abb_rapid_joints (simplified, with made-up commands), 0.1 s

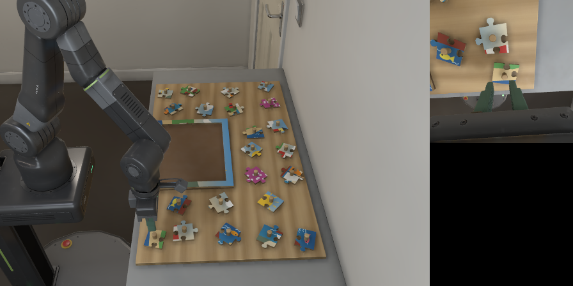R joints 25 34 105 1 41 -26, 391 -229 83, 0 1 -100, 0 -100 -1, 27. Torso joints 506. Base. Camera 521 -913 975, 4 74 -67, 100 -6 -1
MoveAbsJ [25.4,33.7,105.2,0.5,41.0,-25.8], v10, fine, tool0;
g_MoveTo 26.6;
Set_torso [505.8];
Set_base [0.0,0.0,0.0];

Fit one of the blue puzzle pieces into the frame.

MoveAbsJ [26.2,34.4,104.8,0.0,40.6,-26.2], v80, fine, tool0;
Set_base [0.0,-0.1,0.0];
